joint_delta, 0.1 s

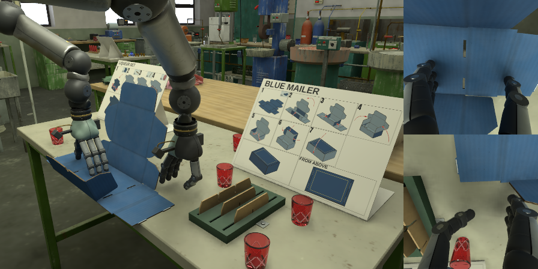R joints 86 30 -121 73 -57 6 45, 590 -251 812, 0 1 -100, -1 100 1, 60, tips 0 -1 140, 23 76 146, 0 76 146, -23 76 146. L joints 79 23 -111 92 -64 -11 68, 483 107 797, 0 -1 -100, 0 100 -1, 126, tips 0 75 145, 23 -74 147, 0 -74 146, -23 -74 146. Torso joints 791. Base. Camera 99 -822 1220, 65 68 -33, 72 -69 -1

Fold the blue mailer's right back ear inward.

R500518512570494459540501t500500501i500501500m500500499r500501500 L492497494492508496491490t500493502i500504502m500502501r500503502 T499 B500500500
